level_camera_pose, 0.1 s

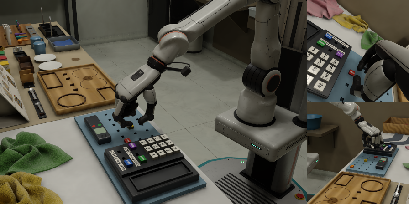R -45 581 927, 0 100 -2, -91 -1 -42, 7, tips 24 47 155, 25 87 156, 9 63 102, -14 57 90, -30 56 84. Camera 655, 1 47 88, 100 -2 0
R489645482500600498409499458007t500500500i500500500m500500500r500500500l500500500

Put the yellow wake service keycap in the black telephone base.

R486647494499600499410499457007m499500502r500500502l501500500
